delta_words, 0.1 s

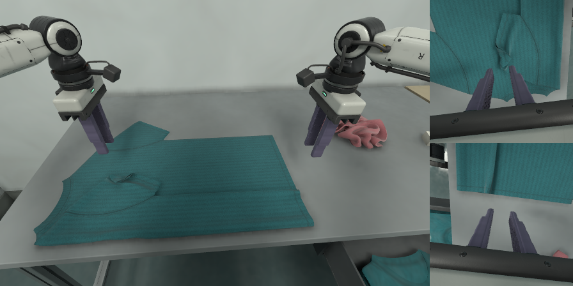R 255 364 403, 0 100 0, -6 0 100, 33. L -287 364 413, 0 100 0, 6 0 -100, 32. Base. Head 0 41. Camera 668, 0 66 75, 100 0 0

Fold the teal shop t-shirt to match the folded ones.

R right 1 down 1 away 1 tipaway 0 L right 1 down 1 away 1 B548499477 E500500
